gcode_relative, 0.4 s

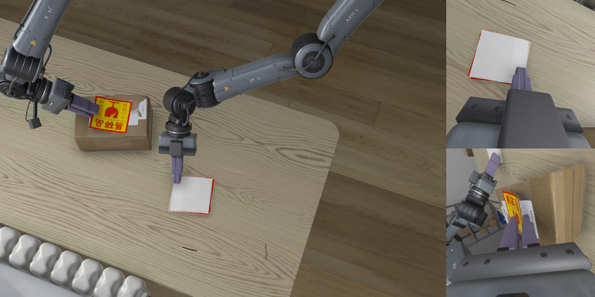R 524 -383 114, -23 77 -59, 17 -57 -81, 12. L 590 -118 23, 68 20 -71, 28 -96 0, 0. Camera 1074 204 1325, -42 -16 -89, -36 93 0

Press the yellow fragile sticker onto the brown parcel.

T1 G91 G1 X1.9 Y-9.3 Z7.1 A-10.7 B-3.3 C0.0 S12.0
T2 G91 G1 X0.0 Y0.0 Z0.0 A0.0 B0.0 C0.0 S0.4
